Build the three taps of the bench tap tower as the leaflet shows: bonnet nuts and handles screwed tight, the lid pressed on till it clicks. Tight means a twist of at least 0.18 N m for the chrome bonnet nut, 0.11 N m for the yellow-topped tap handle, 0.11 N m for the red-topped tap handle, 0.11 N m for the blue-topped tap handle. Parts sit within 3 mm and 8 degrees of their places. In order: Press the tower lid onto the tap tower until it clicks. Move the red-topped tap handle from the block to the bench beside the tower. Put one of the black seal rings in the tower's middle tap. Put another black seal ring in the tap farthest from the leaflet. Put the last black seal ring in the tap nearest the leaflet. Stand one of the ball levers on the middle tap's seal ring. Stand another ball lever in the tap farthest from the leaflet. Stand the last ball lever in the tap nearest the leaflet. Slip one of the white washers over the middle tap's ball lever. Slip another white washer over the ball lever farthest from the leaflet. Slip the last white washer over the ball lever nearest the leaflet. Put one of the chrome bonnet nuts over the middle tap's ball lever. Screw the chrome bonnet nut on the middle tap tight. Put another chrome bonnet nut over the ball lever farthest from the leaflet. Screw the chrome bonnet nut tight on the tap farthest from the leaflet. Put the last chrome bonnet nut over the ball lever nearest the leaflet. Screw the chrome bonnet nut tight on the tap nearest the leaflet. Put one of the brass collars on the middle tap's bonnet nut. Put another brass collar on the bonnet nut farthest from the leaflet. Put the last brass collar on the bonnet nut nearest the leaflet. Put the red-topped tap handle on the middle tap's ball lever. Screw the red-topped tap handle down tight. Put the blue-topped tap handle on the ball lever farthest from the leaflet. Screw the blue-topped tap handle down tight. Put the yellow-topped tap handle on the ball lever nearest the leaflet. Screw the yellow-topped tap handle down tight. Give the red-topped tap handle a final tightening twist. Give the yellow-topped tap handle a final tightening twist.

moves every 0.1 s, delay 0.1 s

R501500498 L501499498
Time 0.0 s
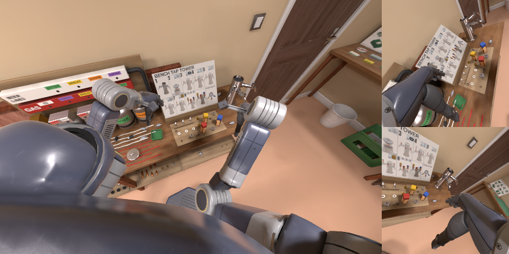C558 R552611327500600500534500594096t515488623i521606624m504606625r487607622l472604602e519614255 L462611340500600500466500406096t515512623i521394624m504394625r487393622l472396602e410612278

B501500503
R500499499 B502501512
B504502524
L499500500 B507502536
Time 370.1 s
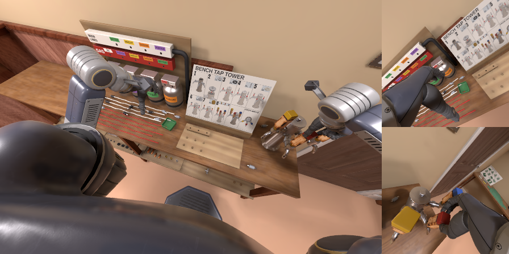C558 R616603309500600500595500532026t513526624i524566625m506567625r490541557l479540552e629555232 L461591340500600500466500406096t515512623i521394624m504394625r487393622l472396602e403597296

R499499498500465500500t508534486i497482494
R500500499500470500500
R500499499501477500500t503535486m500484493r500502499
R500499499501485500500
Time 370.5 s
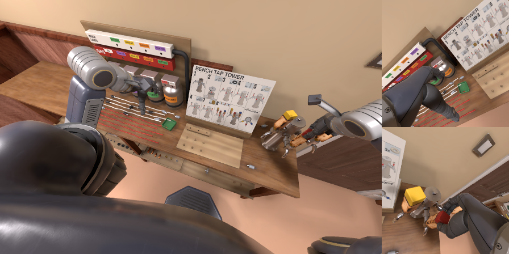C558 R616604309500600500571500570026t518525624i523567625m506565625r490542556l478541551e629557218 L461592340500600500466500406096t515512623i521394624m504394625r487393622l472396602e403598296

R499499500501493500500
hold
R500499499500500500500
Rt501535486
hold
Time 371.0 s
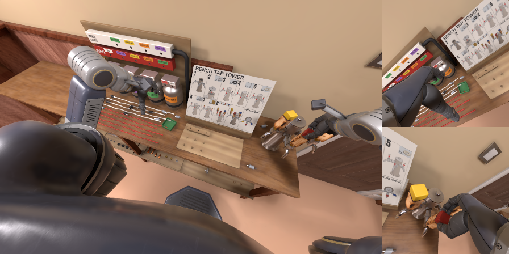C558 R616604309500600500567500575026t518525624i523567625m506565625r490543556l478541551e629558216 L461592340500600500466500406096t515512623i521394624m504394625r487393622l472396602e403598296

hold
hold
hold
R500500499t501535486
hold
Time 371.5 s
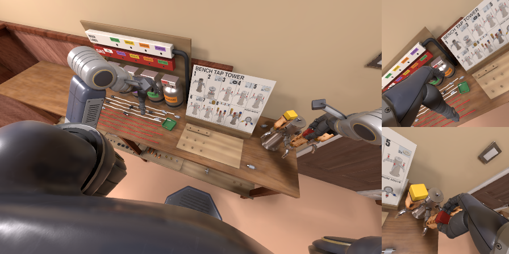C558 R616604309500600500567500574026t517526624i523567625m506566625r490543556l478541551e629558216 L461592340500600500466500406096t515512623i521394624m504394625r487393622l472396602e403598295

hold
Rt500533487i498482494m499485493
R499499499t500516496i499491498m500492497
R499498499t501500500i500501500m500499500
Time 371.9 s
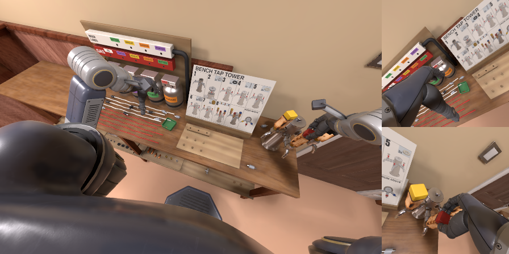C558 R616604309500600500567500574026t515525624i524567625m506567625r490543556l478541551e629558216 L461592340500600500466500406096t515512623i521394624m504394625r487393622l472396602e403598296

Rt501498500i500502500m500501500
R500498499t501498500i500503500m500502500
R500498499t500497500i500504500m500504500
Rt500492500i500508500m500508500r500498502l500499502
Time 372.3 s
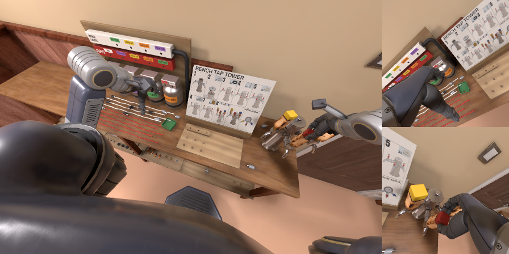C558 R616603309500600500567500574033t516522624i524570626m506569626r490543556l478541551e629558216 L461592340500600500466500406096t515512623i521394624m504394625r487393622l472396602e403598296

R499499499t499492500i500508500m500509500r500499504l501497503e500496502
Rr500497504l501498505
Rt499498500r500499505
Rr500500504
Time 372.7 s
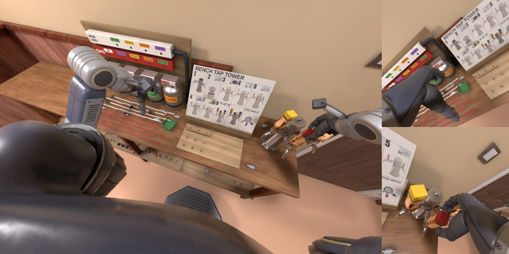C558 R616603309500600500567500574048t515514625i524578626m506578626r490540561l479539556e629557216 L461592340500600500466500406096t515512623i521394624m504394625r487393622l472396602e403598296

R500498499t500501500r500500504l500500502
R500491499t500501500r500500502
R499482499500498500500r500500502l500500502
R495473503500491500500r500500502
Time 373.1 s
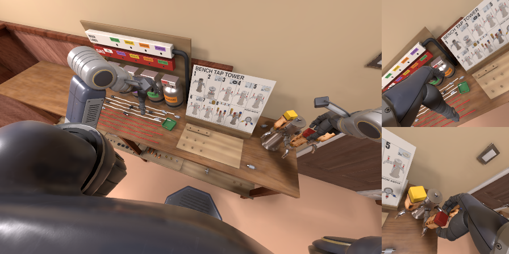C558 R616599310500600500566500575048t515515625i524578626m506578626r490540564l478539558e629555216 L461592340500600500466500406096t515512623i521394624m504394625r487393622l472396602e403598296

R490468509500481500500l500500502
R481470518500467500500e501493508 Le499500500
R473477525500457500500e501501517
R471486528500456500500e503510526
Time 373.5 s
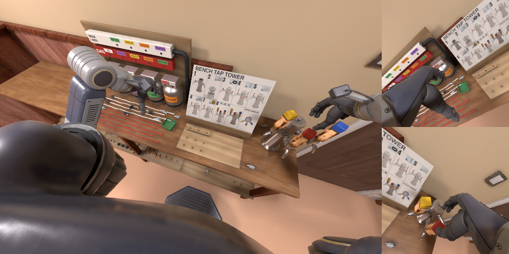C558 R608587317500600500526500597048t515515625i524578626m506578626r490540566l478539560e629553220 L461592340500600500466500406096t515512623i521394624m504394625r487393622l472396602e403598296

R472495527501460500500e501513531
R480504519501472500500
R489510509501485500500
R496514502500494500500
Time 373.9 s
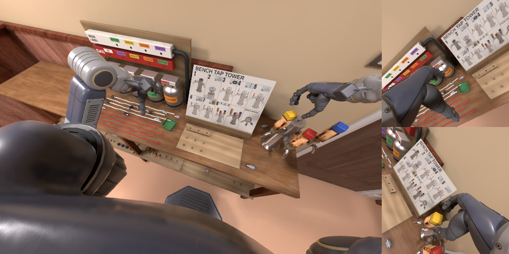C558 R599588326500600500482500598048t515515625i524578626m506578626r490540566l478539560e629558229 L461592340500600500466500406096t515512623i521394624m504394625r487393622l472396602e403598295

R499515498
R500515498
R500513499501500500500
R500508499
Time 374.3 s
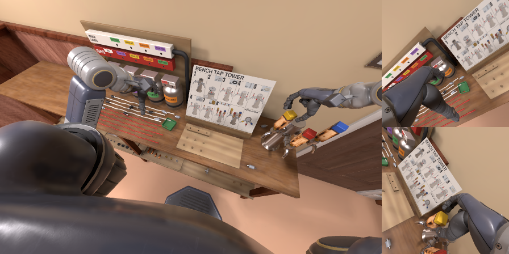C558 R599595326500600500481500598048t515515625i524578626m506578626r490540566l478539560e629562229 L461592340500600500466500406096t515512623i521394624m504394625r487393622l472396602e403598295

R500504499
R499502499
hold
hold
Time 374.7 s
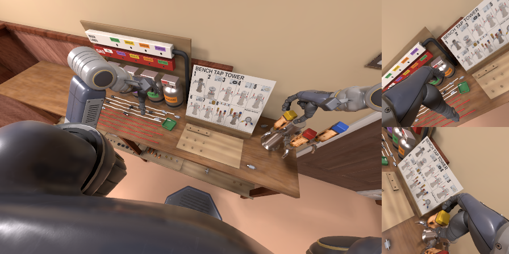C558 R599596326500600500481500598048t515515625i524578626m506578626r490540566l478539560e629563228 L461592340500600500466500406096t515512623i521394624m504394625r487393622l472396602e403598295

R500499499
Rt500505500i500495500m500495500
R500500499m500494500
R501500500t500505500i500494500m500494500
Rt500505500i500494500m500494500e500498502
R499500499i500494500m500494500
